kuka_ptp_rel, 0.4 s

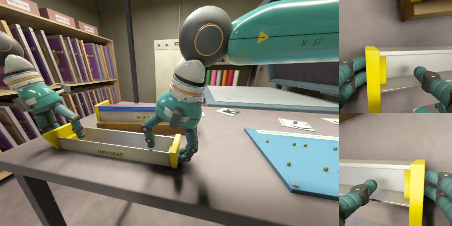R joints 82 40 -72 108 -114 72 8, 450 11 35, 23 26 -94, -16 -94 -30, 61, tips 0 -34 145, 12 44 146, -12 44 146. L joints 50 60 -29 91 -97 85 -73, 510 284 37, 10 -33 -94, -25 -92 30, 61, tips 0 34 145, 12 -45 147, -12 -45 147. Torso joints 473. Base. Head 0 20. Camera 200 0 216, 94 0 -34, 0 -100 0

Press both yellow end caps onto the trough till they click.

R: PTP_REL {A1 0.11, A2 -0.16, A3 0.04, A4 -0.06, A5 0.02, A6 0.10, A7 0.09}
R: GRIP(43.9)
R: SET_index({index_x 0.0, index_y -11.5, index_z -2.9})
R: SET_middle({middle_x 0.0, middle_y -11.0, middle_z -3.4})
L: PTP_REL {A1 -0.06, A2 -0.06, A3 -0.08, A4 0.39, A5 -0.13, A6 -0.08, A7 0.39}
L: GRIP(44.3)
L: SET_index({index_x 0.0, index_y 12.1, index_z -4.3})
L: SET_middle({middle_x 0.0, middle_y 11.5, middle_z -3.5})
